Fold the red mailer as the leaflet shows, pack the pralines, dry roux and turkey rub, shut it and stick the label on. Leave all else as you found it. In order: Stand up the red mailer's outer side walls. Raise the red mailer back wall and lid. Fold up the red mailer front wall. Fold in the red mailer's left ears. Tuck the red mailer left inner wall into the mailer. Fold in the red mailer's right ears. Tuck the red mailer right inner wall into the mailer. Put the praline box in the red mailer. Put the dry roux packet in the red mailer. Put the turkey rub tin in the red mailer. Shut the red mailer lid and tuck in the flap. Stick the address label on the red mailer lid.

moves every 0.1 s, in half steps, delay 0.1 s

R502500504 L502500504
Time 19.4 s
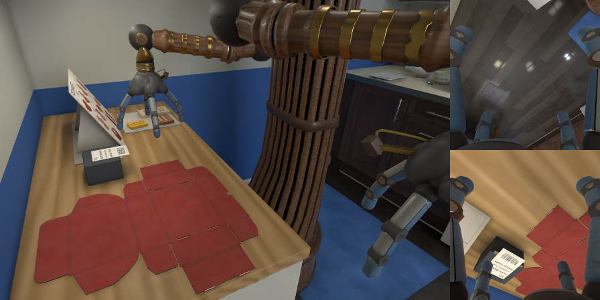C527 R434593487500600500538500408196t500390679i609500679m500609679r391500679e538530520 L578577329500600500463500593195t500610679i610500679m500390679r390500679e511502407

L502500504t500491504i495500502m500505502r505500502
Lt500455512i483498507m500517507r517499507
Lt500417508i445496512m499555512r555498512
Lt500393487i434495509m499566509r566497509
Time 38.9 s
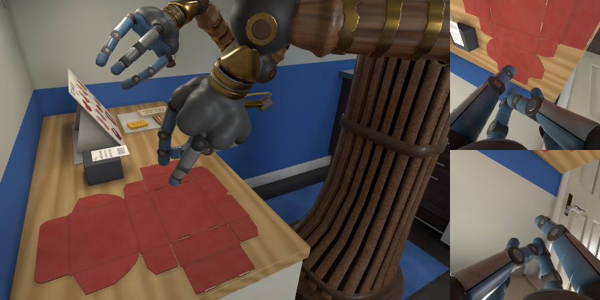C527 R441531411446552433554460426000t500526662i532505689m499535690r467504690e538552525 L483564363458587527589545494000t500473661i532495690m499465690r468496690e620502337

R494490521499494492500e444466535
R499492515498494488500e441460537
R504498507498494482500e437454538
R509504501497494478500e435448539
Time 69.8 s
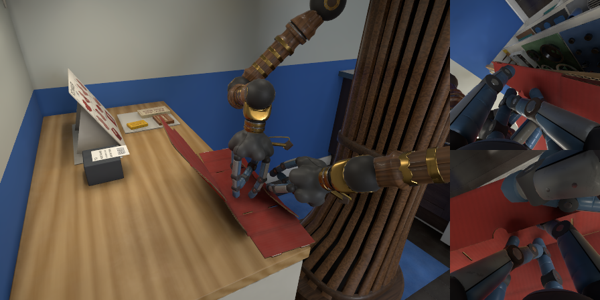C527 R517622429490599490434486426000t500527660i531505687m499536690r471500689e518577537 L544618425455558568531581451000t500471659i532495690m499463690r470496687e644518325

Ri507495502m500497499r496495501 L505508496504496500500r467515505
Ri507495502r497495501 L520498501514496507500r476515505e577570516
Ri506495503r498496501 L533490506522494514500r472514504e625602532
Rm500499499r496497501 L543494509524494515500r477511502e643622555
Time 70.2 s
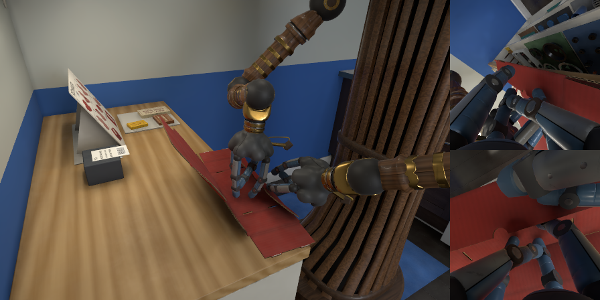C527 R517622429490599491434486426000t500527660i532505687m499535690r471500689e518577537 L546617426453553570529585455000t500471659i532495690m499463690r462500690e653525326

Rr495497501 L547500514526494516500r484509500e638626577
Rr496497501 L549508519522494514500r493504500e615604579
Ri504496502m500499500r497498501 L552518525513492509500r500503500
Rt500501499i503496502m500498500r497498501 L541518521507494504500r503501500
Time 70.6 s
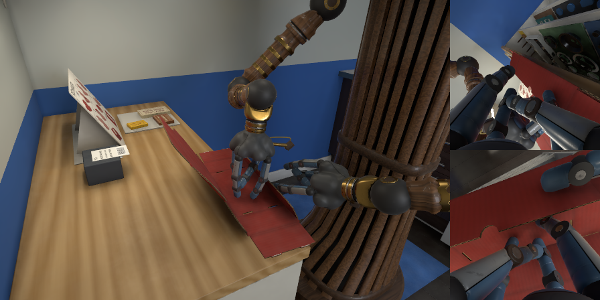C527 R518622428490599491435486426000t500528660i533505688m499535689r468501689e518577537 L555615429444534576520594472000t500471659i532495690m499463690r444509692e683548341

Rt500502499 L519510512r511492500
Ri503496501r497498501 Lr516488499
Ri504496502r497499501 Lr518489498
L501502503500500500500r515494498
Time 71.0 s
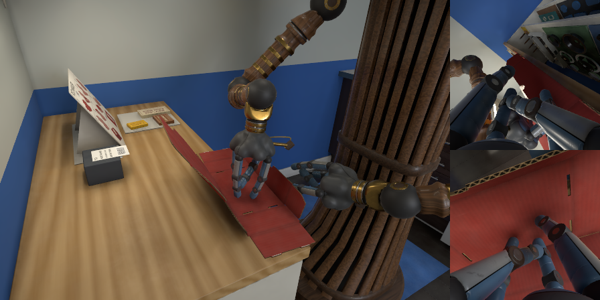C527 R518621428490599490435486426000t500528660i532505689m499536690r468502690e518577537 L560617432442531575519595475000t500471659i532495690m499463690r453502692e691553347

Rr495499501 Lr509498498
Ri501496500r496500501
R505504503i498496499r493500501 L505502491495504497500
R504478502499498497500i507497501 L509504478484508492500
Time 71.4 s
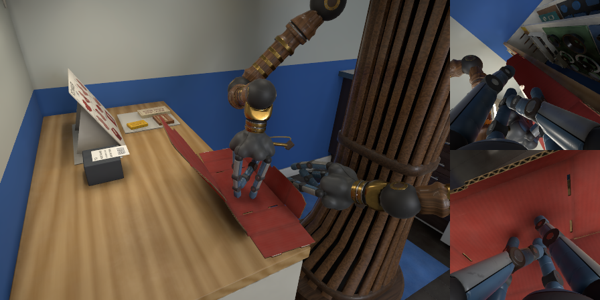C527 R518622428490599490435486426000t500529660i530505690m499536690r469502690e518577537 L560617432442531575519595475000t500471659i532495690m499463690r468497690e692553347

R499470511489482499500i502501500r494500501 L513504471479512489500
R499484524478460502500i507503501r496501500 L514502469479512489500e425406433
R497500535470446505500i506503501r497501500e491486606 L513502471479512489500e418406441
R494504537469440504500e492476618 L512502473479512489500
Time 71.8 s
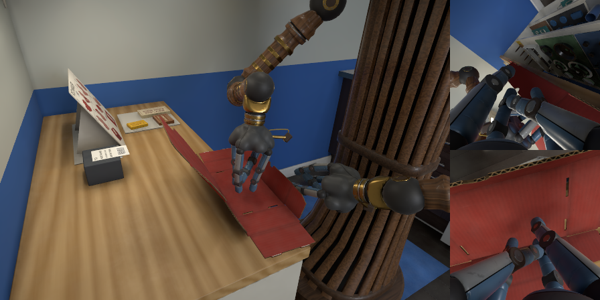C527 R518618430492598482446480418000t500529660i524503688m499536690r465503691e518577544 L563618425450545574523589461000t500471659i532495690m499463690r468497689e681536334

R491506538469440504500r498501500e505478616 L510504472480512487500
R492508537469440504500 L512504473478512486500
R490508536469440504500r496500501 L512502473477512488500
R489506535469440504500r495500501 L510502472479512489500
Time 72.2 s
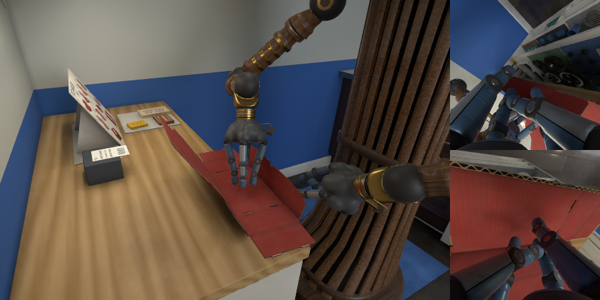C527 R517618437502591458488459410000t500529660i526505689m499536690r472504689e519573570 L566619418462561570527579446000t500471659i532495690m499463690r468497689e664514325

R489510530471446503500r494500501 L510504472479512489500
R493520521477458501500r494500501 L511506470481512490500
R495528513483470502500r499500500 L501506464485510490500
R499530506m500498500 L479510450e474496502
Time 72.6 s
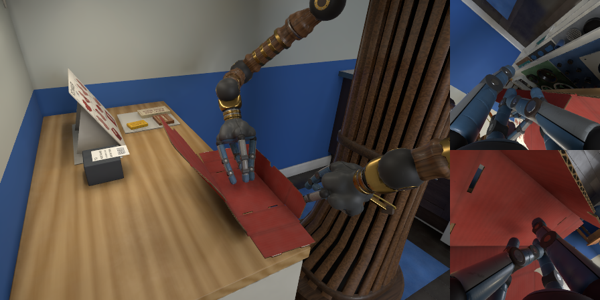C527 R515620442519581444523441422000t500529660i526505689m499536690r467504690e522568584 L568620411473574562527568432000t500471659i532495690m499463690r468497689e647495323

R503526504498496499500r502500499 L454512446496500498500e491528500
R504520500m500498500r500498500 L434508458e478540502
Ri507499501m500498500r501495500 L421504474e457538504
Ri508498501r501494500 L413502486e440530507
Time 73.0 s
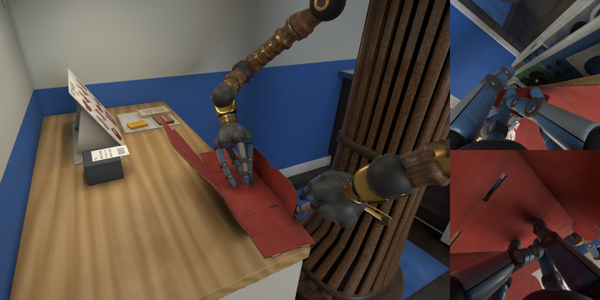C527 R515624443522578442529438427000t500529660i525507688m499537690r467509690e523569586 L559622401476577560528564429000t500471659i532495690m499463690r469497689e644496323

R505514498i509498501m500496499r501493500 L411502494r498499501e429526510
Ri509497501r501492500e487494482 L418500506m498503500
Ri510496501r501491500 L428498525m498503500
Ri511496501m500498499r501490500 L443500549r501500499
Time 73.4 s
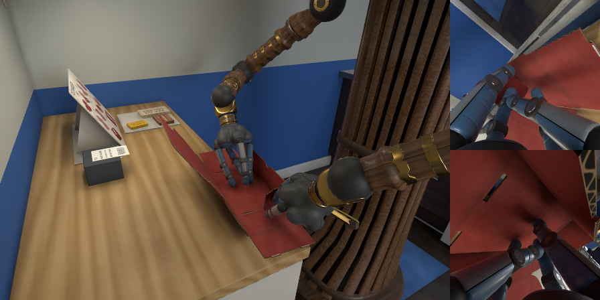C527 R515624443522578442528438427000t500528660i526507689m499537690r468509689e523569587 L540622399477576560528564429000t500471660i532495690m500464690r467496690e631501325

Ri511496500r501489500 L458502559t500499499m499507499
Ri512496500 L476500546m499507498e447498515
Ri512495500m500496500r501488500 L492500523499500502500t500500499m500504499
Ri507495499r501487500 L500500509t500500499m500504498
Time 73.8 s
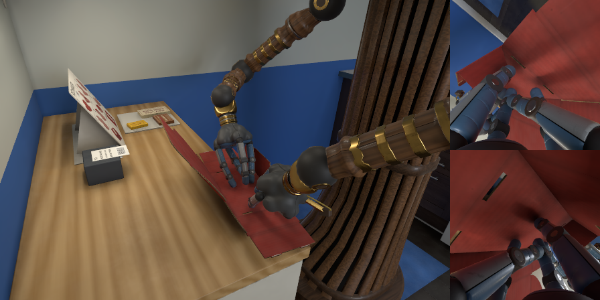C527 R515624443522578441529437427000t500529659i530507688m499536690r468508689e523569586 L530621409476577560528564429000t500472661i531495689m499464691r468496689e617500328

Ri507494500r500486500 L501500503i501499500m500503499
Ri506495501m500496499r500486500 Lt500498498m500502499
Rt500501499r500485500
Rt500500499i505496503 L507500488
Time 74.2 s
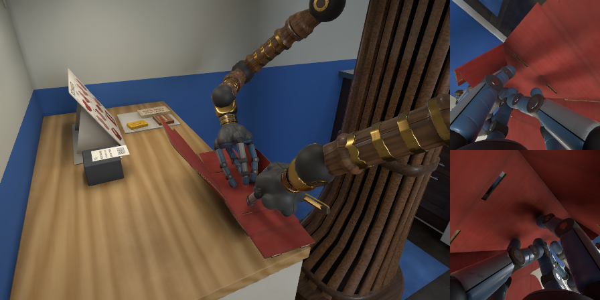C527 R515623442522578441529437428000t500528660i534505686m499537691r468507689e523569587 L529621410476577560528564428000t500473660i531495689m499465690r468496689e616500328

Ri504496503m500497499r500484500 L516498448t500498499m500498500
Rm500498499 L524494411t500504504i502499501e566522483
Rt500503498i504496502r501483499 L520496398t500503503m500498501e561526487
Rt500502499i504496502r501483499 L507498402t500498499m500505499e540532494
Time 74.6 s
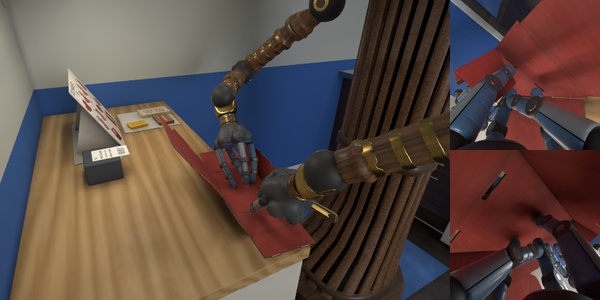C527 R515623442522578441529437428000t500528660i533505688m499535690r468506690e523569587 L532620400476577559528564428000t500472660i532494690m499463690r468496689e626501326

Rt500503498i504496502m500494499 L489502409i499501499m500505499
Rt500500499i503496502r502483499 L471504414t500496497m500505500
Rt500500499i504496502r503482499 L447508425t500499499m500503500e458538512
Rt500500499i503496502m500499500 L426510439t500498498m500502500e429538519
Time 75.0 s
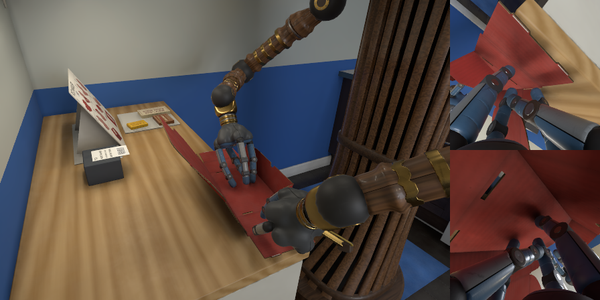C527 R515623442523578441529437428000t500529659i532505689m499535690r467506690e523568586 L530620379476576560528565429000t500472661i532495689m499464690r468496689e634507325

Rt500501499i504496502m500499499r503482499 L410508457m500504499e416540526
Ri506495502r503481499 L409506479e421550531
Ri508495502m500499499r503481499 L426504520t500498498e428546530
R505518503i509495502m500503501 L455502551
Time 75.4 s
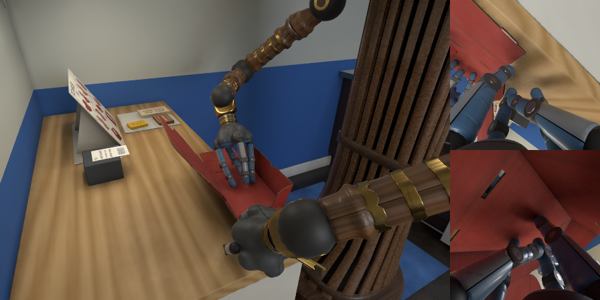C527 R515623442523578441529437428000t500528659i531506690m499535689r468505690e523569586 L512622368477576560528565429000t500473661i532495689m499464690r468496689e621515329

Ri508495501m500504501r502481499 L490498562m500503499
Rt500501499r502480499 L524496558
Rt500502499i509495502m500495499 L554490551i498499500e522480489
Rt500502499i506495501m500493500r501480499 L573490545i498498500m500501499e535474485
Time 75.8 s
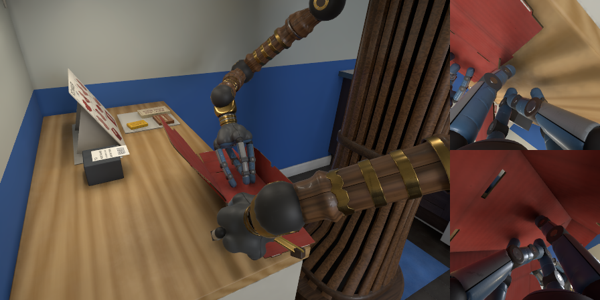C527 R515623442523578441529437428000t500529659i532506690m499538690r468505690e523568586 L508621380476577560528564429000t500473661i532496689m499464690r468496689e618516330

Rt500498502r499480499 L583492544i500498501e540476485
Rt500501499m500498500r499479499 L581494543i502499501e538484488
Rt500501499r500479499 L568498547i501500500m501502500e522486493
Rt500501500m500499499r501479498 L545500556m501502500e498490499
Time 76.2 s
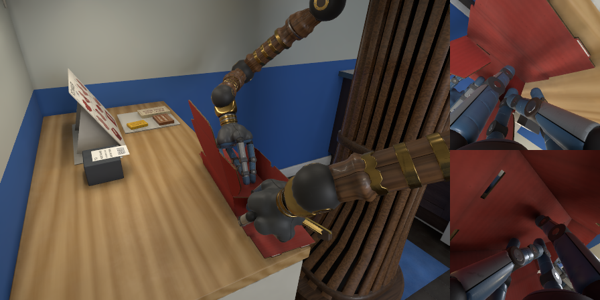C527 R515623442522577441529437428000t500527660i532506689m499538691r468505690e523569587 L525619389476577559528564428000t500472660i533494690m498466689r468496689e628508326

Rt500500499m500496499r502479498 L512502567i499501499m501503500
Rt500501499m500495499 L486502574i498500499
Rt500501499m500497499r503479498 L481502567i508500501e437500517
Rt500504497i505495502m500497499r504479498 L483500550i511500502m500502500r502499500
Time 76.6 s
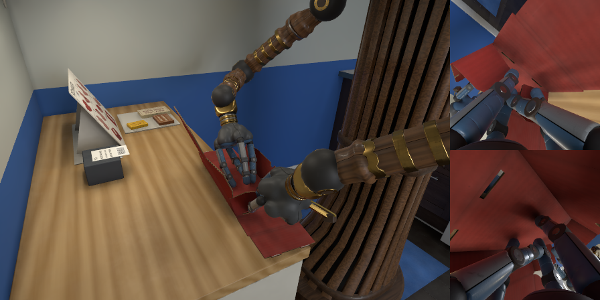C527 R515623442522578441529437428000t500528660i532505689m499537690r467504689e523569587 L529619403476577560528564429000t500472660i522495688m499465690r468497689e625505326

Rt500501500 L491500525i514499502m500501499
Rt500500499m500498500r505479498 L500502509i513499502m500501499r501499500
Rt500499500i508495501m500495499 Li513499501r499499500
Rt500502498m500499500r504478498 Li513500501m500506498
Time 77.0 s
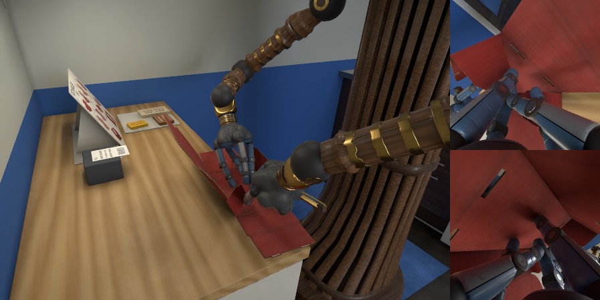C527 R515623442523577441529437428000t500530659i532505690m499538690r468504689e523569586 L527619409476577559528564429000t500472660i525495689m499465689r470497689e619503328

Rt500500499i506495501m500498499r503478498 Lm500506499r498499501
Rt500500499i507495501 Li506500500m500504499r498499501
Ri508495501m500499500 Li502499499r498499501
Rt500498502m500498500 Li502499499m500504499r497499501
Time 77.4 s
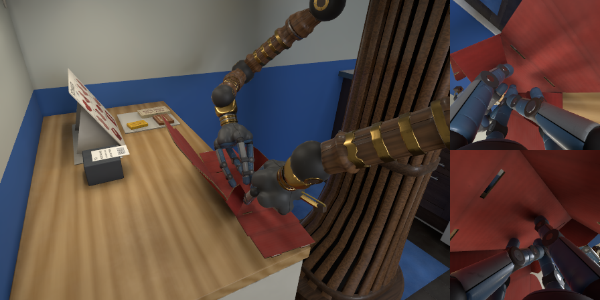C527 R515623442522577441529437428000t500529659i531505690m499537690r468504689e523569587 L527619409476577560528564429000t500472660i536495689m499466689r469496690e619503328

Rt500498503i509495501 L511502492501496498500i503499500r496499501
Rt500498503i509495501 L545506470506486497500i502499501m500503499r497500500
Rt500501499i509495501 L577508448514478496500i501500501r498500500e611536477
Rt500503497i509495500m500498500r503477498 L591510439516474495500i500500501r499501500e630538480
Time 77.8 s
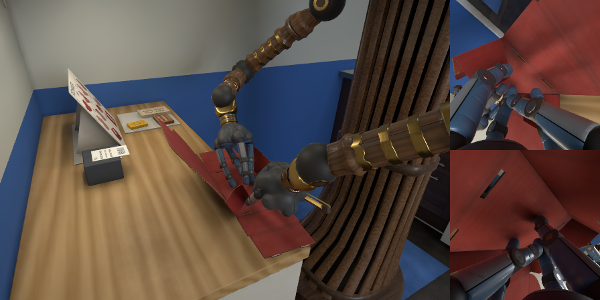C527 R515623442522577441529437428000t500526662i531505690m499536690r468504689e523569587 L530620407474576560532565431000t500472660i537494688m499466689r466496690e625504326

Rt500503497i510495500 L593510440517472493500i493500500m502503500r501501499e632538490
Rt500502499i510495500 L594514441515474492500i494500500m505507499r502501499e632538499
Ri507495499m500495499r502478499 L593512440515476492500m510507499e624534509
Rt500503498i509496500r500478499 L591510439515476492500m508508499e618530517
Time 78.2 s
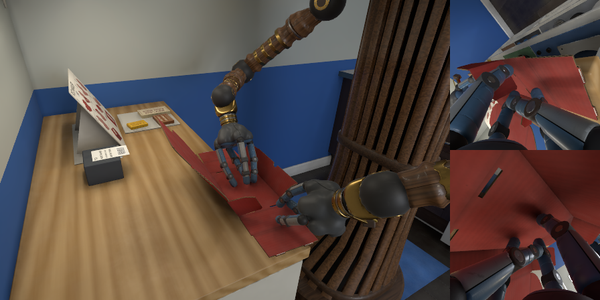C527 R515623442523577441529437428000t500528661i536505689m499537691r470503689e523569587 L550621393464570562548571448000t500471659i533494689m493465689r468496689e656509324

Ri504496499 L583510445515474492500m505505499e611534525
Rt500501500i502496500 L570516467520472492500m504502500e612556536
L557524487524468492500m503501500r501500500e595568543
Rt500502498i499497501r498478499 L548536498529462493500r502504500
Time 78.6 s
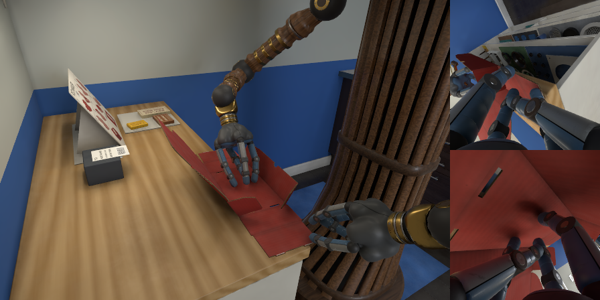C527 R515623442522577441529437428000t500528661i539504688m499536690r471503689e523569587 L567623382455563563560574469000t500472660i532494689m496466689r468493689e685517330

Ri499497501r497478499 L541544504531460492500t500500499m503501500r500505501
Ri498498501 L533544506530462491500
Ri498498501r497479500 L520546506524470492500m503501500e530556538
Ri498498501r497479500 L490552502513484498500t500503503e487554516
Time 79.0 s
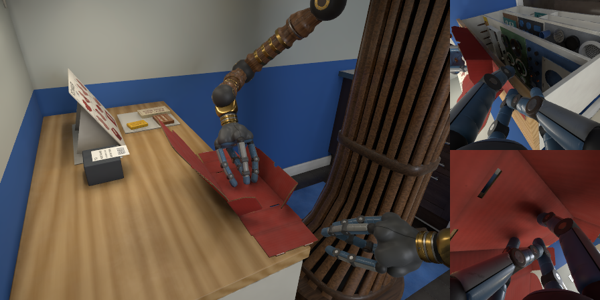C527 R515623442522578441529437428000t500528661i537504688m499536690r470503689e523569587 L576630382440553560568573505000t500472660i532494689m496464690r468497690e704532343

Ri497498501 L462552500t500504503
Rr494479500 L443530501t500503503
Ri497497500m500497499r495479500 L444500504t500501501
Ri497497500 L468474506t500497498m501502500
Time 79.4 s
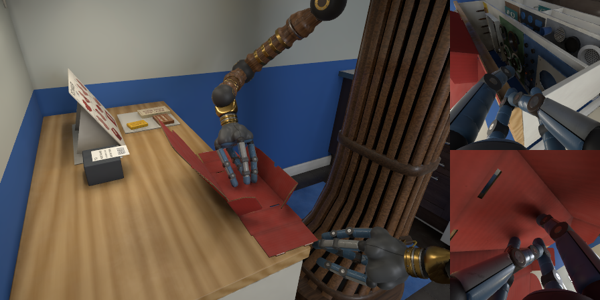C527 R515623442523578441529437428000t500528661i535505690m499536690r471503690e523569586 L569639382436549559568572514000t500476663i532494689m498465690r468497690e699543345

Rt500501498 L491456504497502501500t500495496e484464475
Ri495497500m500499500r493479500 L499448506493508505500t500494495m501503500e486460475
Rt500500499i495497499 L494450506490518511500t500496496e482472479
Rt500502498i496497500r492479500 L487454507487524516500t500498499e474482482
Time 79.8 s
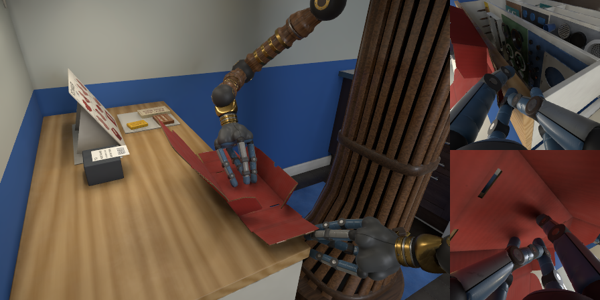C527 R515623442522578441529437428000t500527660i534506690m499536690r471503690e523569586 L565631382437550560568573510000t500473662i532494689m498464691r468497690e696537340

Rt500503498i495497499r492479499 L481460506484526517500t500499499m501501499e465488481
Ri499497500m500497499 L478474507484528517500t500499499e456500481
Ri497497499r492479499 L473484508487530516500t500497497m500502499
Rt500501499i496497499r491479500 L467488507487530516500t500499499
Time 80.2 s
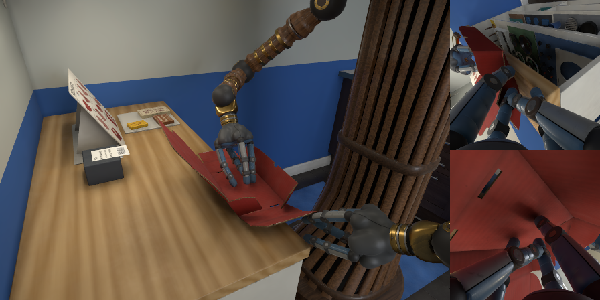C527 R515623442522578441529437428000t500528660i531505690m499536690r469503689e523569587 L561623384444550566559580489000t500474662i532494689m499465690r468497690e691533337

Ri497497499m500498500r489479501 L463490510487530516500
Ri500497500r487480502 L460492511487530516500
L458490516487528516500e423506482
Rm500496499r488480502 L458486521488526514500m501502500
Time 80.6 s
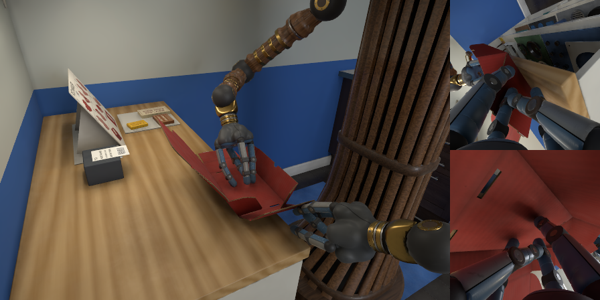C527 R515623442522578441529437428000t500528660i530505689m499537690r468503688e523569586 L554620386454551573544584469000t500474662i532494689m498466690r468497690e680536334

Ri501497500r489480502 L456482529488526514500
Ri502497500r490480502 L452480536490526515500t500500499m501502500
Rt500501499m500498500r491480502 L455480538491524513500t500500499e421498490
Rr493480501 L474490523t500499499m500502499
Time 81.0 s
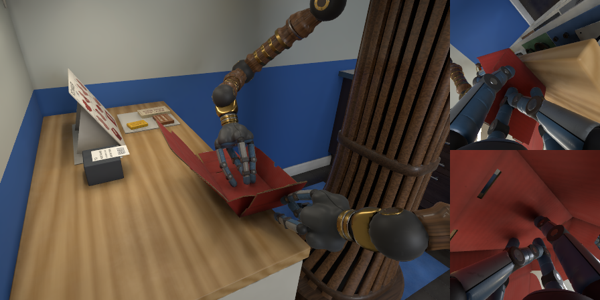C527 R515623442522578441529437428000t500528660i530505689m499535690r469503689e523569587 L544616391464552577526585454000t500474662i532494689m499467690r468497690e666537331

Rr494480501 L494498508t500497498
Rt500501499m500496499r493480501 Lm499503499
Rr492480501 Lt500499499m499504499
Rr487480501 L495504488503498499500m499504499
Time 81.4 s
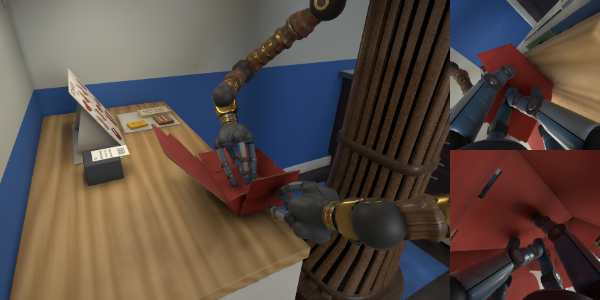C527 R515623442522578441529437428000t500527661i531505689m499536691r471503690e523569587 L541614394466553578521585451000t500474662i532494689m500467689r468497690e661535330

Rt500501499r489480501 L481504449513496500500
Ri500497501r490480501 L469502418523492499500m499505499e467550519
L460500418530490498500e450552521
Rt500503497i502498501r489480500 L452500432533488497500m500502499e443568531
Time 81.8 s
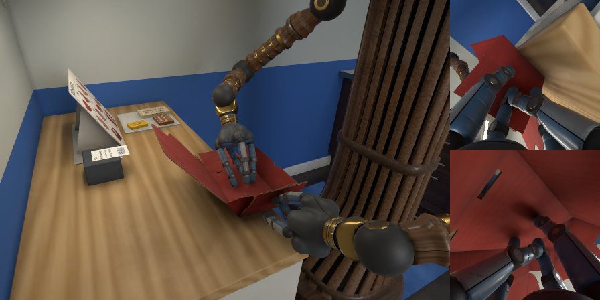C527 R515623442522578441529437428000t500527661i530505689m499536690r470503690e523569587 L537614384464546581523589460000t500475662i532494689m499468689r468497690e660541333

Ri503498501 L452500450533488497500m500500499e443584544
Rt500503497i504498501 L452498470532490499500t500499499e436586552
Rt500503497m500498499 L448496495529496501500m500496501e423572552
Rr489480501 L445496519523502503500m500494502e410554547
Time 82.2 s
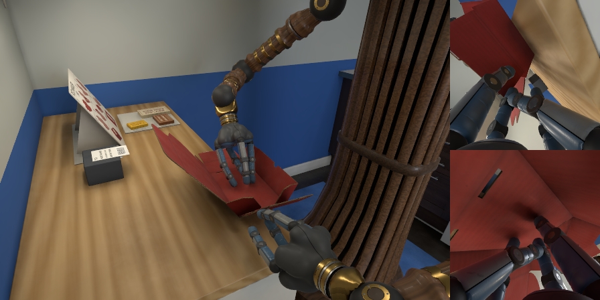C527 R515623442522578441529437428000t500528660i530505690m499536690r469503689e523569587 L526613372458525587526595485000t500474662i532494689m499468688r468497690e650557341

Ri502497500m500499499 L449494545520508506500t500499499i499500500e412546546
Ri504497500 L455494564514508507500t500497497m500503500
Rt500499500i505498500m500494499r489481502 L463496571510506507500m500505499
Rt500499500m500492498r488480502 L470496566507506508500t500499499i500500501m500501500
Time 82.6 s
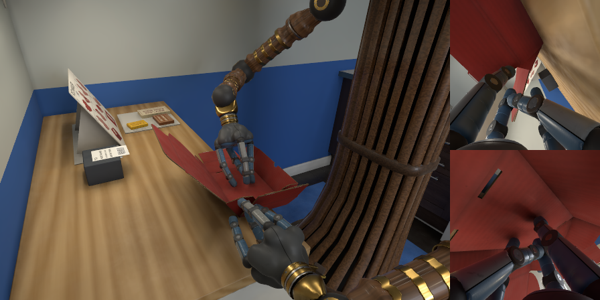C527 R515623442522578441529437428000t500529659i528505689m499536689r469503689e523569587 L515611380462510592522597498000t500473660i531495689m499462690r468497690e636568350

Rt500502498r489481502 L480498551506508510500t500499499i501500501m500502500
Rt500501499i508499501m500499500r491481501 L491496538506512510500i502501500
Ri509499500r489480501 L505492530505522512500t500498499i502501500r498499500e429482510
Ri510499500 L521490525503526515500m500505499r497499500
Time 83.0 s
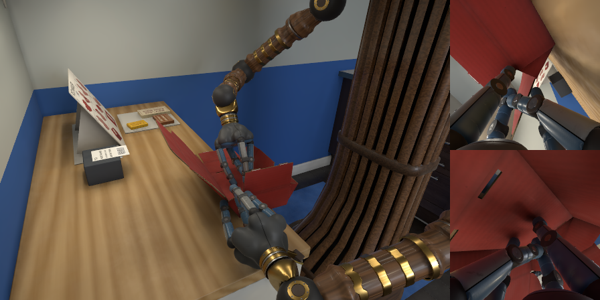C527 R515623442522578441529437428000t500528660i528504689m499533689r469503689e523569587 L511609391468503595516599502000t500473660i530495690m499463691r468497690e628571355

Ri509499500m500499500 L534488522502518517500i506500501r498499500
Ri506499499r490481501 L540490523501508516500t500499499r501499499
Ri504499499 L533490520500502509500i509499501
Ri504499499r486480502 L522490518499496497500i510499501m505504499r503499499e523502494
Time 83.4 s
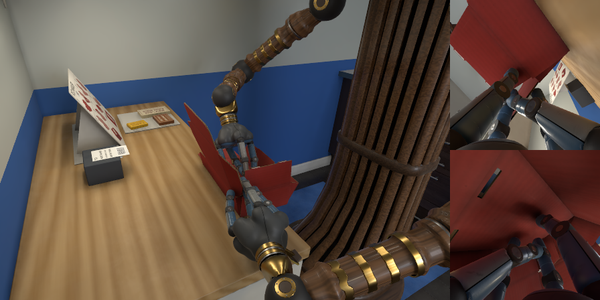C527 R515623442522578441529437428000t500527660i535505688m499535690r471504688e523569587 L516607396480499598504600502000t500472660i525496688m495465690r465497690e626571356

Ri502499500r484480503 L510490523495488484500t500500499i511499501r503498499
Rt500502499i501499501r483479503 L504492527492482477500i511499501m506503499
Rr482479503 L502494530489478478500t500497497i512499501m506503499r504498499
Ri499499501r480480503 L501498532485476485500t500497498i512498501m506504499
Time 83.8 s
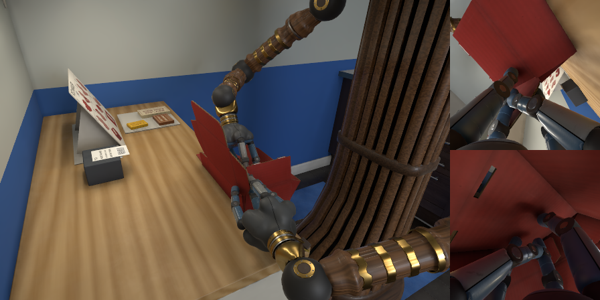C527 R516623442523578441529437428000t500527660i537505688m499535690r474504688e523569587 L518605399471505596514599499000t500473661i526496689m496466690r466497689e638572354

Rt500501499i499499501 L499502531477480497500i513499500m501502499r504498500e543490487
Ri499499501r479480503 L497506532469488506500t500499499i515501501m500501499r504499500
Ri499499501r479479503 L494510528465496511500t500500499i515503500m500499500
Rt500502498i498499501r478479503 L494512524469502511500i515504501m500501500r506500499
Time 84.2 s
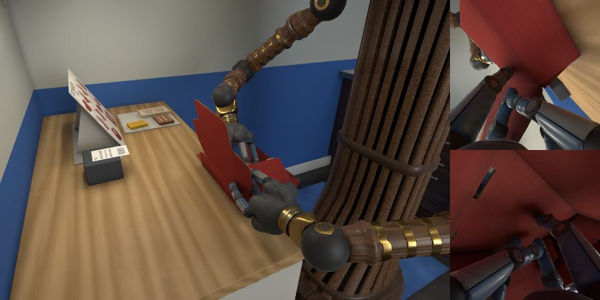C527 R516623442523578441529437428000t500528660i535505688m499536690r473504688e523569587 L518605404460518590519598489000t500472660i532491689m499465689r465495690e650571352

L497510514483504507500t500499499i516506501
Ri498499500r477479504 Li505507501r505501499
Ri498498500 Lt500498498i502507501r504501499
Ri497498500r476479504 Lt500498499i499508502m501502500r503501499
